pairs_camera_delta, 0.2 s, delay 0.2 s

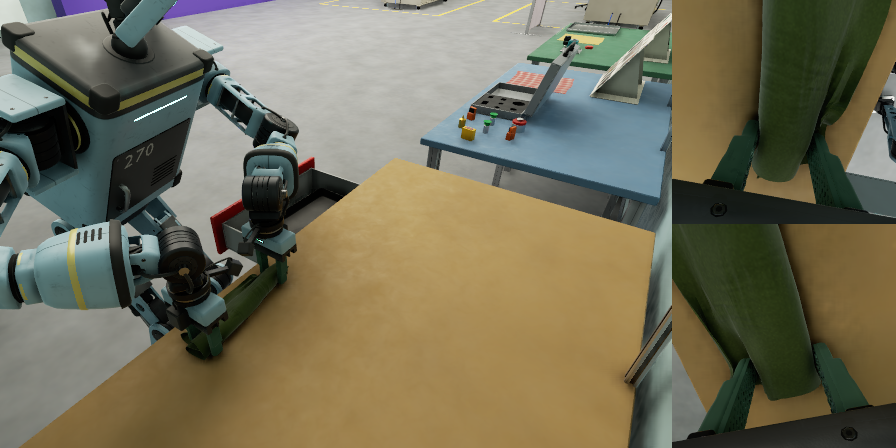R -245 218 772, 1 82 57, 82 32 -47, 51. L -140 110 923, 0 81 58, -82 -33 46, 42. Base. Camera 1438, -1 -81 -58

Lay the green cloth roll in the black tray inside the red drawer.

R: position x=+0 y=-2 z=-1 rotation rx=+0.0 ry=+0.1 rz=-0.1 grip=-35 | L: position x=+0 y=-2 z=-1 rotation rx=+0.0 ry=+0.1 rz=-0.1 grip=-35 | base forward=+0 left=+0 turn_left=+0.0
